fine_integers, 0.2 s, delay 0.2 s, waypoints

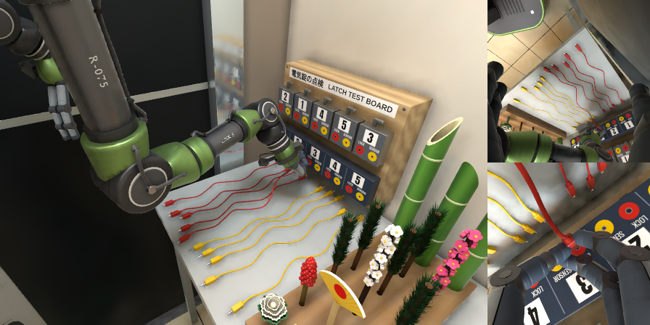R 393 -615 900, 49 -55 -67, 86 20 46, 0, tips 0 -6 142, 12 13 146, -12 -5 142. L 309 -92 1113, 8 -21 -97, 96 -26 13, 126, tips 0 75 145, 12 -74 147, -12 -74 147. Base. Camera -282 -404 1370, 83 -4 -56, -5 -100 0
39346,-61529,89970,15922,16774,-858,0,0,-618,14158,1152,1280,14564,-1152,-455,14155,30922,-9208,111321,23340,17552,-964,12610,0,7518,14543,1151,-7408,14653,-1152,-7408,14654,0,0,0

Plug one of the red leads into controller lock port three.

39803,-62369,89986,15888,16750,-925,0,0,1689,12755,1151,-1815,12768,-1151,-1991,13112,30874,-9143,111341,23336,17547,-956,12610,0,7520,14542,1151,-7410,14652,-1152,-7410,14652,10,19,10
